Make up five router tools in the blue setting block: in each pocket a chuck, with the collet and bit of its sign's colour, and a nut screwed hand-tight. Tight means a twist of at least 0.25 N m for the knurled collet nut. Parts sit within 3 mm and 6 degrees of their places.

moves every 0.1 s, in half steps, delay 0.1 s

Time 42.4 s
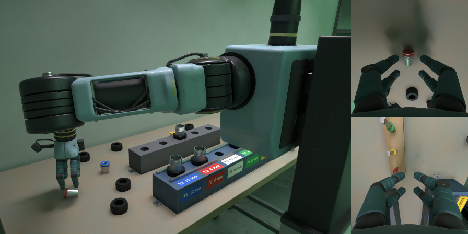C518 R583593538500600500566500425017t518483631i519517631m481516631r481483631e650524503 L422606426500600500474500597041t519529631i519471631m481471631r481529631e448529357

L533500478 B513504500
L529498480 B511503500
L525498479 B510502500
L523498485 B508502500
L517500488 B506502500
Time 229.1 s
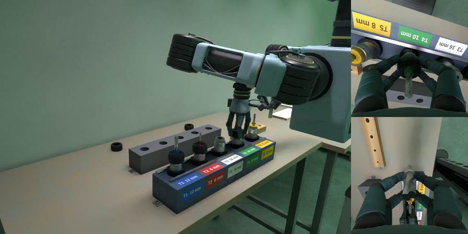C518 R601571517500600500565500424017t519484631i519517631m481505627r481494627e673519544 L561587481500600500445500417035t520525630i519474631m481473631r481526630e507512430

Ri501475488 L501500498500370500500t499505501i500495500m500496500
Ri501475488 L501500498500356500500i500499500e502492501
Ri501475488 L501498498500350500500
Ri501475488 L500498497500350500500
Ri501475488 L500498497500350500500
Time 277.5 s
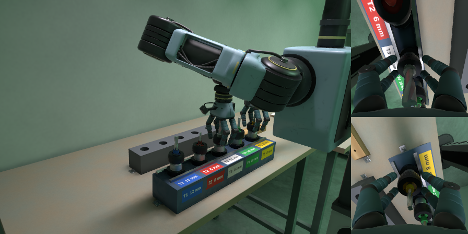C518 R581587499500600500546499411048t518467631i519532631m481532631r481468631e650526532 L542586464500600500444500583048t519532631i519468631m481468631r481532631e491503414

R501498498502348501500 L500500497500350500500
R501500498500348500500t500507500i500493500m500493500r500507500e497492500 L500500497500350500500t500493500i500507500m500508500r500493500
R501500498500348500500t500504500i500494500m500494499r500506500 L501500498500348500500t500488500i500512500m500511500r500489500
R501500498500360500500t500515496i500477494m500476493r500523494 L501498498500358500500t500496500i500506500m500507499r500494499
R500498497500400500500t500505500i500495500m500495500r500505500 L500498497500398500500t500485495i500523493m500524492r500476492
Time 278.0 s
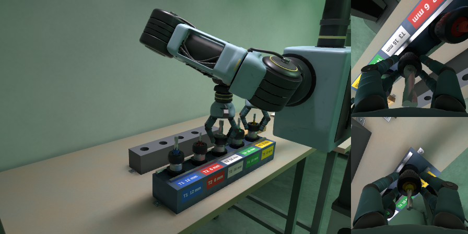C518 R581587499500600500600500491039t518472631i519527631m481527631r481473631e649526532 L541586464500600500400500497035t519525631i519474631m481475632r481526631e493500414

Rt500504501i500502501m500502501r500498501 Lt500475489i500537481m500538480r500461480
R501498498500476500500t500509498i500484496m500484496r500516496 Lt500472487i500540478m500541477r500459478
R501500498500502500500t500522491i500464483m500465483r500536484 L501498498500502500500t500478491i500532484m500534483r500467484
R503500497500546500500t500531483i500452468m500452468r500547469 L501498498500546500500i500532485
R501500498500592500500t500530484i500455470m500454469r500545470 L501498498500592500500t499478491i500534482m500536481r500466482
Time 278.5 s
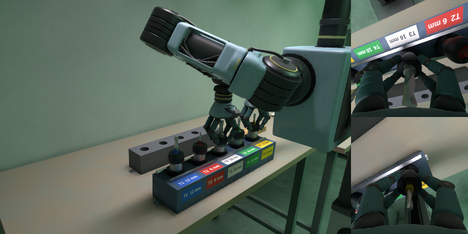C518 R581587499500600500597500523028t519478630i519522630m481523630r481477631e649525532 L541586464500600500406500465029t519523629i519477630m481477630r481522630e493499414

R501498498502628501500t499529485m500455470e500500500 L501498498500628500500t499479492i500532484m500534483r500468484
R501498498502646501500t499528486i500456471 L503498497502646501500t499478491i500534482m500536481r500466482e496512499
R501498498502650501500m500456471 L501498498502650501500t499475489i500538479m500540478r500462479
R500498497500652500500 L501498498500652500500t499472487i500542475m500543473r500458474
R500498497500654500500 L501498498500654500500t499470486i500544473m500545471r500456472
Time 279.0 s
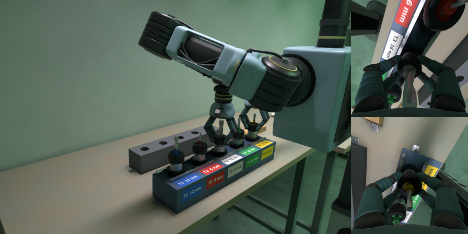C518 R581587499500600500582500443026t520479629i519522630m481522630r481478630e650526532 L541586464500600500412500547029t519523629i519477630m481477630r481522630e492501414

R500498497501654498500e496500502 L501498498500654500500
R501498498501654498500 L501498498502654501500i500543472e496512499
R501498498501654498500t498527487m500455470 L501498498502654501500
R501498498500654500500 L501498498502654501500
R501498498500654500500 L501498498500654500500
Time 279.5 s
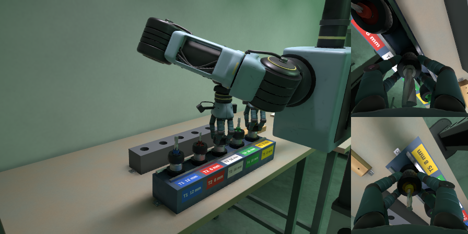C518 R581587499500600500494500400026t520479629i519522630m481522630r481478630e650526532 L541586464500600500494500600028t519522629i519477630m481478630r481522630e491504414

R501498498501654498500 L501498498500654500500e496508499
R501498498501652498500 L501498498500654500500
R501498498501652498500 L501498498502654501500
R501498498500654500500e500502500 L501498498502652501500
R501498498500654500500 L501498498501652498500
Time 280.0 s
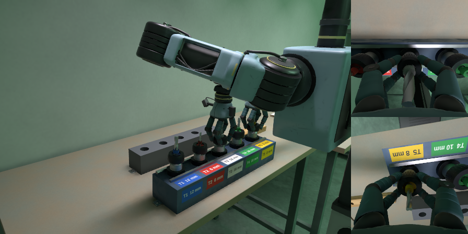C518 R581587499500600500407500462026t520479629i519522630m481522630r481478630e650528531 L541587464500600500588500548028t519522629i519477630m481478630r481522630e490507414

R501498498500654500500 L501498498500652500500e497508497
R501498498500654500500 L501498498500654500500
R501498498500654500500i501456471m501456471r501544471 L501498498500654500500
R501498498498654499500e497502500 L501498498500654500500e495504496
R501498498498654499500 L501498498500654500500
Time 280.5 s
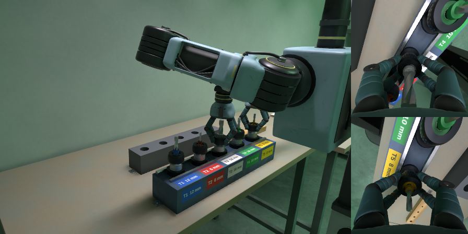C518 R581587499500600500414499551026t520479629i519522630m481522630r481478630e650529531 L541587464499600500592500460028t519522629i519478630m481478630r481522630e490508413

R501498498500652500500i501456471m501455470r501544471 L501498498500654500500
R501498498500652500500i501456470m501455470r501544470 L501498498498654499500
R501498498500652500500i501456470m501456470r501544471 L501498498498654499500e497506497
R501498498500654500500i501456470m501456470r501544471e500504500 L501498498498654499500
R501498498500654500500i501456471m501456471r501544471 L501498498500654500500
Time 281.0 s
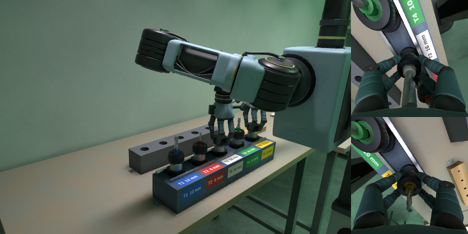C518 R581587499500600500508500600026t520479629i519521630m481522630r481478630e650530531 L541587464500600500503500400028t519522630i519478630m481478630r481522630e489510413

R501498498500644500500i501456471m501456471r501544471 L501498498500642500500
R501498498500604500500i501456471m501456471r501544471 L501498498500604500500
R501498498500560500500i501456470m501456470r501544470
Ri501456470m501456470r502544470
Ri502456470m502456470r502544470
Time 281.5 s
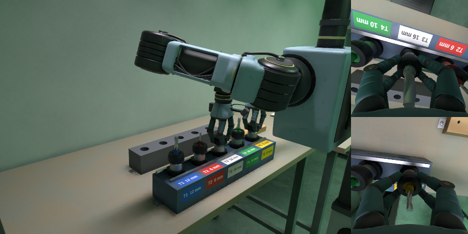C518 R581587499501600500567500574026t520479629i519521630m481522630r481478630e650531531 L541587464500600500443500418028t519522630i519478630m481478630r481522630e489511413

Ri502456471m502456471r502544471
Rt498527487i502456470m502456470r502544470
Rt499519492i501466482m501466482r501534482 Lt499479491i501533483m501534482r501467483
R501498498500496500500t500506499i500489497m500489497r500511497 L501498498500496500500t500494498i500511497m500511497r500489497
R501498498500494500500t500499500i500501500m500501500r500499500 L501498498500494500500t500501500i500499500m500499500r500501500
R501498498500488500500t500497500i500503500m500503500r500497500 L501498498500488500500t500503500i500497500m500497500r500503500
R500498497502474501500t499495500i500505500m500505500r500495500 L501498498500474500500t500505500i500495500m500494500r500506500
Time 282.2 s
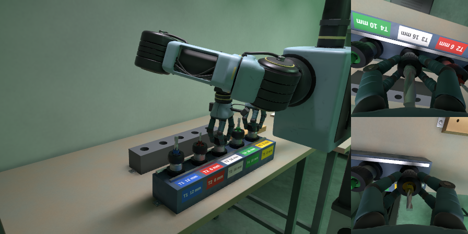C518 R581587499501600500567500574030t520477630i519523630m481524631r481475631e650531531 L541587464500600500443500418032t519525630i519476630m481476631r481524631e489511413

R501500498499438502500t499491501i500508500m500508500r500493500e500490500 L501498498500438500500t500507501i500492500m500492500r500508500
R501500498499400502500t499491501i500509500m500509500r500492500 L501498498500400500500t499507501m500493500r500507500e503492503
R501500498500370500500t499494501i500506500m500506500r500495500 L500498497500370500500t499504501m500496500r500504500
R501498498500356500500t499498500i500502500m500502500r500498500 L501500496500356500500
R500498497500350500500 L501500496500350500500i500499500
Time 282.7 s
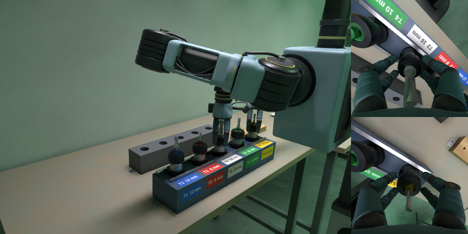C518 R581587499500600500520500598049t519467631i519532630m481533631r481468631e650530531 L541586464500600500492500400048t519532631i519468630m481468631r481532631e489510413

R500498497500350500500t500501500 L501500498500350500500i500500501e502492501
R500498497500348500500 L501498498500350500500
R501500498500350500500i500500501 L501498498500350500500
R503500497500348500500e502492501 L501498498500348500500
R501500498500350500500 L500500497502348501500
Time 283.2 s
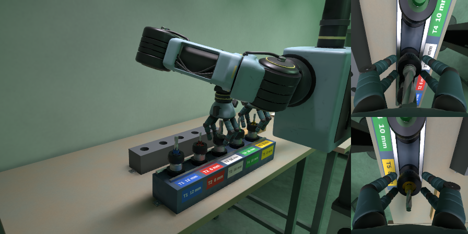C518 R581587499500600500428500570048t519468631i519532631m481532631r481468631e650529531 L541586464500600499579500439048t518532631i519468631m481468631r481532631e489509413

R501498498500348500500 L500500497502348501500e501488498
R500498497500350500500 L500500497502350501500
R500498497500350500500 L501498498500350500500
R500500497500350500500 L501498498500350500500
R501500498500348500500e497492500 L501500498500348500500e503490503
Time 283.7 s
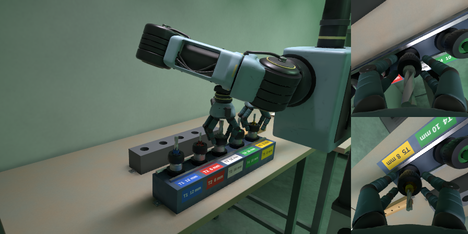C518 R581587499500600500405500467048t519468631i519532631m481532631r481468631e650528532 L541586464500600500590500544048t518532631i519468631m481468631r481532631e490507413

R501500498500348500500 L500500497500348500500
R501498498500348500500 L500500497500348500500
R501498498500350500500 L501498498500350500500e504486501
R500498497500350500500 L501498498502350501500
R500498497500350500500 L501498498502350501500
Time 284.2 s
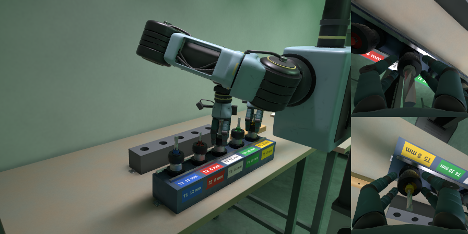C518 R581587499500600500477500403048t519468631i519532631m481532631r481468631e650527532 L541586464500600500511500599048t518532631i519468631m481468631r481532631e491505413

R500498497500348500500e494492501 L503500497500350500500
R501498498500348500500 L500500497500350500500
R501500498500348500500 L500500497500350500500
R501500498500350500500 L500500497500348500500e507484504
R501500498500350500500 L501498498500348500500
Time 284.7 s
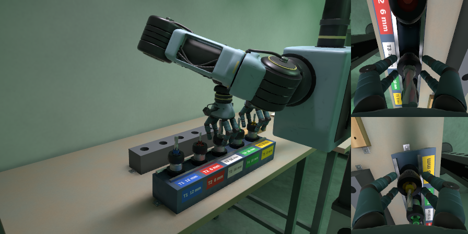C518 R581587499500600500570500429048t519468631i519532631m481532631r481468631e650526532 L541587464500600500422500563048t518532631i519468631m481468631r481532631e491503414

R501498498502350501500t500507500i500492499m500493500r500507500 L501498498500348500500t500493500i500507500m500507500r500493500
R501498498502348501500t500511500i500488499m500488500r500512500e502492501 L501498498500350500500t500499500i500502499m500502500r500498500
R500498497500360500500t500503500i500498499m500498500r500502500 L501500498500360500500t500490498i500517496m500516497r500484497e507486504
R500498497500400500500t500509498i500484496m500485497r500516497 L500500497500400500500t500495500i500505500m500505500r500496500
R501500496500444500500t500520492i500468486m500468486r500532486 Li500504501r500496501
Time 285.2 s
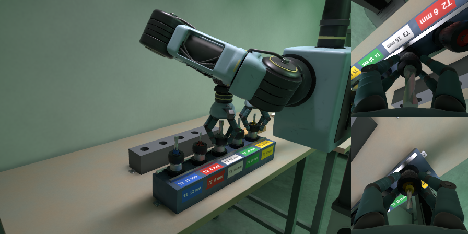C518 R581587499500600500600500509035t519475631i519526631m481526631r481474631e649525532 L541587464500600500402500479035t518527630i519475630m481476630r481525630e493500414

R501500498500476500500t500532484i500454472m500454472r500546472 L500498497500476500500t500496500i500509499m500508499r500491499
R501498498500502500500i500455471r500546471 L501500498500502500500t500482494i500529488m500529489r500471489
R500498497500546500500m500458473 L501500498500546500500t500471486i500544473m500543474r500457474
R500498497500592500500t499528486 L500500497500592500500t500469484i500546469m500545470r500454470
R501498498502628501500 L500500497500628500500i500545470m500543471
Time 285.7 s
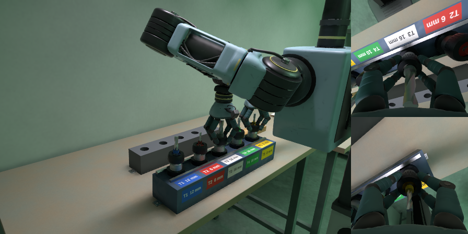C518 R581587499500600500599500514027t520479629i519522630m481521630r481477630e649525532 L541587464500600500403500474028t519522630i519478630m481479630r481522630e493499415

R501498498502646501500i500456472r500544472 L500498497500644500500t499472486r500456471e493514496
R501498498502652501500 L500498497500650500500
R501498498500652500500e498502499 L500498497500652500500i500544471
R501498498500652500500 L500498497500654500500
R501498498501654498500 L500498497500654500500
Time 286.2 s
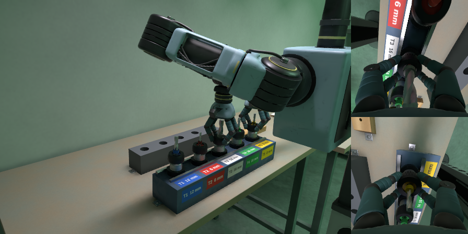C518 R581587499500600500569500427027t520479629i519522630m481521630r481477630e650527532 L542587464500600500423500564028t520522629i519478630m481479630r481522630e492502414

R501498498501654498500 L500498497500654500500e496510499
R501498498501654498500 L500498497502654501500
R501498498500654500500e498502499 L500498497502654501500
R501498498500654500500 L500498497502654501500
R501498498501654498500 L500498500500654500500
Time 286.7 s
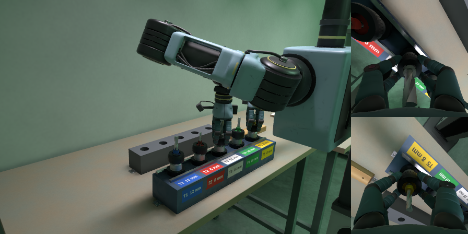C518 R581587499500600500474500404027t520479629i519522630m481521630r481477630e650527532 L542587464500600500515500599028t520522629i519478630m481479630r481522630e491505414

R501498498501654498500e499500502 L500498500500654500500
R501498498501652498500 L500498500500652500500e497506497
R501498498500652500500 L500498500500652500500
R501498498500652500500 L500498500501652498500i501545470
R501498498500654500500 L501498498501654498500
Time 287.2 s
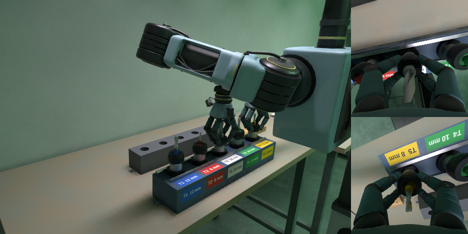C518 R581587499500600500404500472027t520479629i519522630m481521630r481477630e650528532 L541587464500600499592500539028t520522629i519478630m481479630r481522630e490507414

R501498498500654500500t498527487i501456471m501459474r501544471 L501498498501654498500e497508497
R501498498500654500500 L501498498500654500500t498473487i501544471m501543472r501456471
R501498498500654500500e496502499 L503498500500654500500
R501498498500654500500 L503498500500654500500
R501498498500654500500 L501498498501654498500i501545470m501543471r501457471
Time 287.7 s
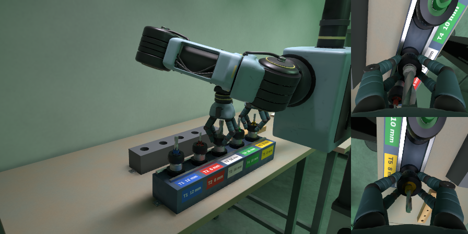C518 R581587499500600500426500567027t520479629i519522630m481521630r481477630e650529531 L541587464499600500581500442028t519522629i519478630m481479630r481522630e489509413

R501498498500654500500 L501498498501654498500e500508500
R501498498500654500500i501456471m501459474r501544471 L501498498500654500500
R500498497500654500500i501456471m501459474r501544471e499498502 L503498497500654500500
R500498497500654500500i501456471m501459474r501544471 L503498497500654500500
R500498497500642500500i501456471m501459474r501544471 L503498497500642500500
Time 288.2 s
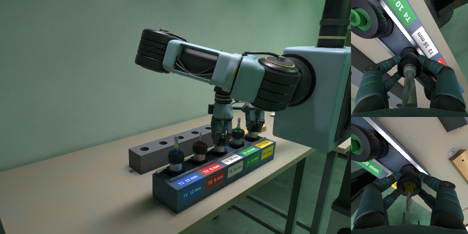C518 R581587499500600500519500598027t520479629i519522630m481521630r481477630e650530531 L541587464500600500493500400028t519522629i519478630m481479630r481522630e489510413

R500498497500604500500i501456471m502459474r501544471 L503498497500604500500i501545470m501543471r501456471e500502500
Ri501456471m502459474r502544471 Li501545470m501543472r501457471
Ri502456471m502459474r502544471 Li501545469m501543471r501457471
Ri502456471m502459474r502544471 Li501545469m501543471r501457471
Ri502456471m502459474r502544471 Li501545469m501543471r501457471
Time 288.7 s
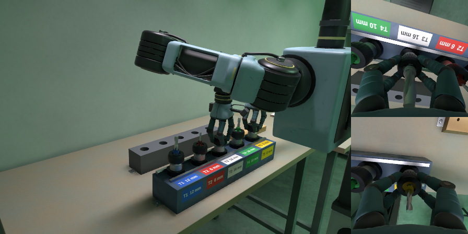C518 R581587499501600500568500573027t520479629i519522630m481521630r481477630e650531531 L541587464500600501441500419028t519522629i519478630m481479630r481522630e489511413

Ri502456471m502459474r502544471 Li501545469m501543471r501457471
Rt499520492i501466483m501469484r501534483 Lt499480492i501535482m501533483r501467483
R500498497499496502500t499506498i501489497m501490497r501511497 L503498497500496500500t500494499i500511497m500510497r500489497
R500498497499492502500t500499500i500501500m500501500r500499500 L503498497500492500500t500501500i500499500m500499500r500501500
R500498497500486500500t500497500i500503500m500503500r500497500 L501498496500486500500t500503500i500497500m500497500r500503500
R500498500502472501500t500495500i500505500m500506500r500495500 L501500496500472500500t500505500i500495500m500494500r500505500
R501498498502436501500t499491501i500507500m500508500r500493500 L501500496500436500500t499508500i500492500m500491500r500508500
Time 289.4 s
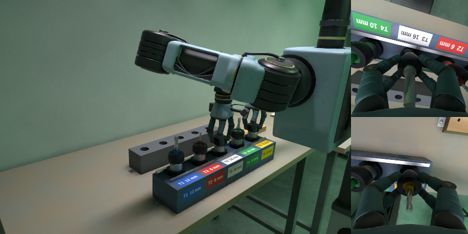C518 R581587499500600500566500575032t520477629i519525630m481524630r481475631e650531531 L541587464500600501443500418033t520525630i519475631m481477630r481524631e489511413

R501498498500400500500t499491501i500507500m500509500r500492500 L501500498500398500500t499508501i500492500m500490500r500508500
R501500498500370500500t499495502i500504501m500506501r500495501e499494502 L501498498500370500500t499504501i500495500m500494500r500505500e502494504
R500500497500356500500m500502501r500498501 L501498498500356500500m500498501
R500500497500350500500 L500498497500352500500i500500501
R500498497500350500500r500501500 L500500497500350500500e502492501
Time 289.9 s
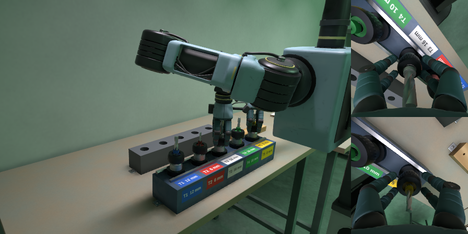C518 R581587499500600500501500600048t519468631i519532631m481533631r481467631e650530531 L541587464500600500511500401048t519532631i519468631m481467631r481532631e489510413

R501498498500350500500 L500500497500350500500
R501498498500350500500 L501500498500348500500r500500501
R501500498500348500500e500492500 L501498498500348500500e501490498
R501500498500348500500 L501498498500348500500
R501498498500348500500 L501498498502350501500
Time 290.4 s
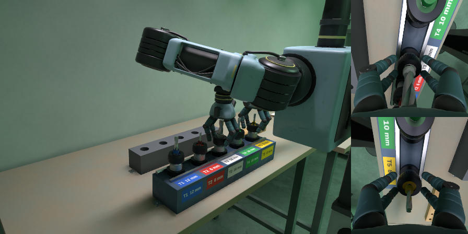C518 R581587499500600500422500562048t519468631i519532631m481532631r481468631e650529531 L541587464500600499585500448048t519532631i519468631m481468631r481533631e489509413

R500498497498348499500 L500500497502350501500
R500498497500348500500e497492500 L500500497502350501500e501488498
R500500497500350500500 L500500497500348500500
R501498498500350500500 L501498498500348500500
R501500498500350500500 L501498498500348500500
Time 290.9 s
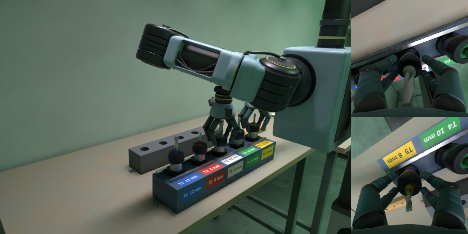C518 R581587499500600500406500467048t519468631i519532631m481532631r481468631e650528532 L541587464500600500590500544048t519532631i519468631m481468631r481533631e490507413

R501498498500348500500 L501498498500348500500e503488500
R500498497500348500500 L501500498500350500500
R500498497500348500500e494492501 L501500498500350500500
R500498497500350500500 L501500498500350500500
R501500498500350500500 L500500497500348500500
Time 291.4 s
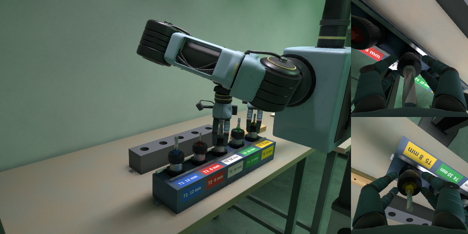C518 R581587499500600500478500402048t519468631i519532631m481532631r481468631e650528532 L541587464500600500511500599048t519532631i519468631m481468631r481532631e491505414

R501500498500350500500 L500500497500348500500
R501500498500348500500e500492500 L500498497500348500500e507488504
R501500498500348500500 L501498498500350500500
R501498498500348500500 L501498498500350500500
R500498497500348503500t499508500i500493500m500493500r500507500 L501500498500350500500t500493501i500508500m500508500r500492500
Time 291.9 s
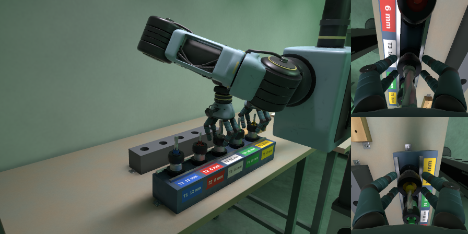C518 R581587499500600500577499437048t519468631i519532631m481532631r481468631e649526532 L541587464500600500416500554048t519532631i519468632m481468631r481532631e492502414

R500498497499350502500t499504499i500494499m500494499r500506499 L500500497500348500500t500496500i500507499m500507499r500493499e509484505
R500500497499360502500t500516495i500476493m500476493r500524493 L500500497500358500500t500485496i500524493m500524493r500476493
R501500498500400500500t500506500i500495500m500495500r500505500 L501498498500398500500t500494500i500506500m500506500r500494500
Rt500500501i500499501m500500501r500500501 Lt500499501i500499501m500499501r500501501
R501498498502476501500t500512497i500480494m500480494r500519494 L500498497t500489497i500519494m500518494r500481494
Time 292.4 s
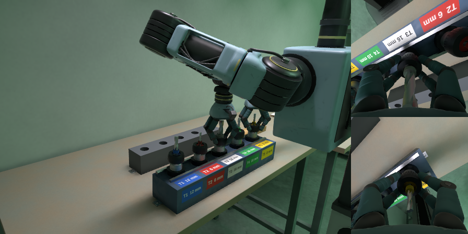C518 R581587499500600499599500516032t519476630i519524630m481524630r481477630e649526532 L541587464500600500404500472032t519524630i519476630m481477630r481524630e493500414

R501500498500502500500t500525489i500462480m500462481r500538481 L500500497500502500500t500476490i500537481m500537481r500462481
R501500498500544500500t500532483i500454469m500453470r500546470e502496501 L501500498500546500500t500472486i500542475m500542475r500458475
R501498498500590500500i500455471m500455471 L501498498500592500500t500472487i500543474m500543474r500457474
R500498497500624500500t499529485 L501498498500628500500
R500498497503642500500t498527487 L501498498500646500500t499472487i500544472m500543473r500456472e494510498
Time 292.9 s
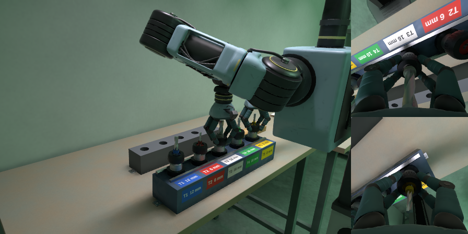C518 R581587499500600499600500500025t521480629i519521630m481523630r481478630e650526532 L541587464500600500401500489028t520522630i519477631m481478630r481522630e492501414

R500498497503646500500m500455470 L500498497500652500500t499471485i500546469m500545470r500455469
R500498497503648500500e499502502 L500498497500654500500r500455470
R500498497501650498500 L500498497500654500500
R500498497500650500500 L500498497502654501500
R498498499501650498500 L500498497502654501500
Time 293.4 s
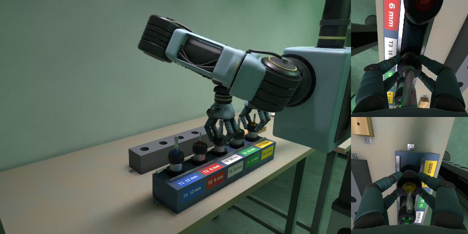C518 R581587499500600500564500423025t521480629i519521630m481523630r481478630e650527532 L541587464501600500430501571028t520522630i519477631m481478630r481522630e491503414

R498498499501650498500e497500500 L500498497502654501500e497510500
R500498500501650498500 L501498498500654500500
R500498500501650498500 L501498498500654500500
R501498498501650498500 L501498498500654500500
R501498498500650500500 L501498498502654501500e497510500
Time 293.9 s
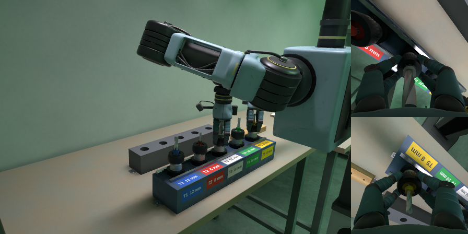C518 R581587499500600500470500405025t521480629i519521630m481523630r481478630e650527532 L541587464500600499525500597028t520522630i519477631m481478630r481522630e490506414

R501498498500650500500 L501498498500654500500
R501498498500648500500e497500500 L501498498501654498500e498506499
R501498498501648498500t497526488i501457471m501455470r501545471 L501498498501654498500
R501498498500650500500i501457471m501455470r501545471 L501498498501654498500
R501498498500650500500i501457472m501455470r501544471 L501498498500654500500
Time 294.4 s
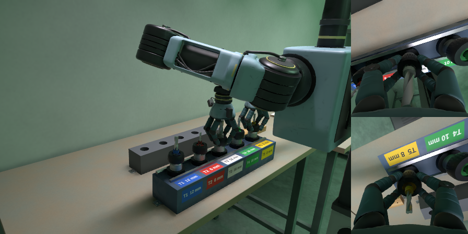C518 R581588499500600500402500482025t520479629i519521630m481523630r481478630e650528532 L541587464500600499598500519028t520522629i519477631m481478630r481522630e490508414

R501498498500652500500i501457471m501455470r501544470e500502500 L501498498500654500500e497504497
R500498500500654500500i501457471m501456471r501544470 L501498498500656500500
R500498500500642500500i501457471m501456471r501544470 L503498500501646498500t496471486i501546470m501542472r501456471
R501498498499604502500i501457471m501456471r501544470 L503498500500606500500
Ri502457471m501455470r501544470
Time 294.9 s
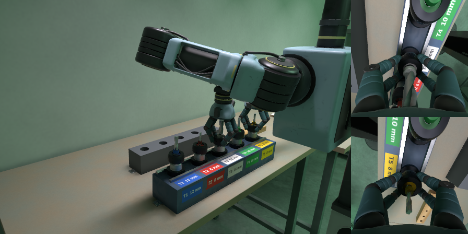C518 R581588499500600500424500565026t519479629i519521630m481523630r481478630e650529531 L541587464499600500575500434028t522522629i519477631m481481630r481521630e489509413

Rt499527487i502457471m502455470r502544470 Lt497471486i501546470m501542472r501456471
R501498498500514500500i502457471m502455470r502544470 Li501546469m501542472r501456471
Ri502457471m502455470r502544470 Li501546469m501541472r501456471
Ri502457472m502456471r502544471 Li501546468m501541472r501456470
Ri502457472m502456471r502544471 Li501546468m501541472r501456470
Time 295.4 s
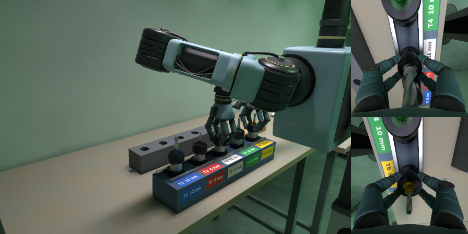C518 R581588499500600500441500580025t519479629i519521630m481522630r481478630e650530531 L541587464499600500557500418028t521522629i519477631m481481630r481521630e489510413

Rt499520492i501467483m501466482r501534482 Lt498478491i501536481m501532483r501466482
Rt500506499i500490497m500489497r500511497 Lt499494499i500512497m500510497r500489497
R501496498t500499500i500501500m500501500r500499500 L503496497t500501500i500499500m500499500r500501500
Rt500497500i500503500m500503500r500497500 Lt499503500i500497500m500497500r500503500
R501492498t500495500i500506500m500505500r500495500 L504492498t499505500i500495500m500494500r500505500
R501482498t499492501i500508500m500507500r500492500 L504482498t499509501i500493500m500490500r500508500
R501464498t499491501i500509500m500507500r500492500 L503464497t498509501m500489500r500509500
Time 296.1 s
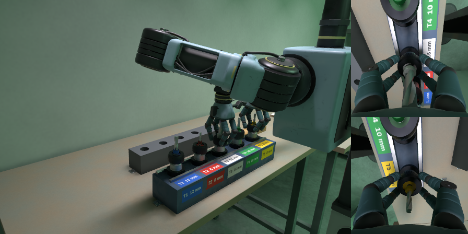C518 R581587499500600500443500582038t519473630i519528631m481528630r481472631e650529531 L541586464499600500556500417040t521528630i519471631m481474631r481527631e489509413

R501434498t499495501i500506500m500504500r500494500 L500436497t498505501i500496500m500492500r500506500
R501406498i500502500r500498500 L500408497t498501500i500499500m500497500r500503500
R501384498e494450501 L500386497t499499500r500500501e506450477
R501374498 L500376497e507448475
R501372498 L501374498r500499500e511448478
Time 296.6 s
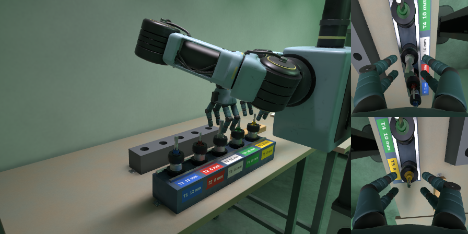C518 R581572499500600500444500583048t518468631i519533631m481532630r481467631e650525532 L541572464499600500556501417048t519533631i519468631m481467631r481533631e489504410

R501378498t500492500i500507500m500508500r500493500 L501378498t500507500i500492500m500493501r500507500e511454480
R503392500t500489500i500511500m500511500r500490500 L501392498498500499500t500511500i500489500m500490501r500511500e513460485
R504410501 L500412497
R504434501r500494500 L500436497m500494500
R504456501 L500456497
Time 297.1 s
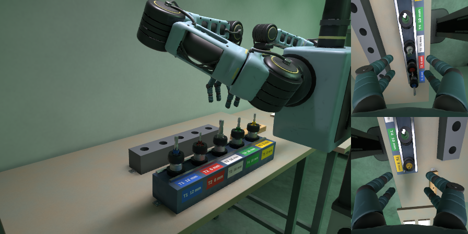C518 R581551499500600500444500583067t518458631i519541631m481541631r481459631e648515531 L541551464500600500555500417067t519542631i519459631m481459632r481541631e491495406

R503474500
L501488498
hold
hold
hold
